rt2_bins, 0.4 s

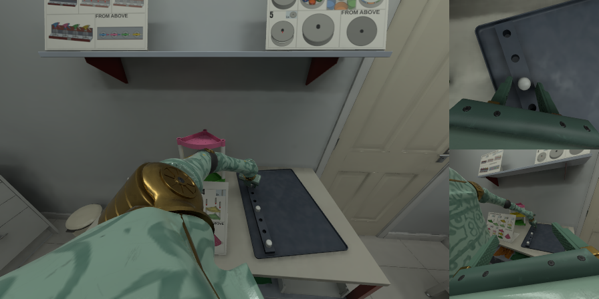R 344 -162 443, 1 100 -7, 99 0 17, 110. L 473 612 41, 31 27 -91, 64 -77 -2, 48. Base. Head 66 32. Camera 63 82 695, 35 77 -53, 91 -41 0

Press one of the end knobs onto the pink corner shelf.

0 128 128 128 128 128 128 0 128 128 132 128 128 128 255 128 128 128 128 128
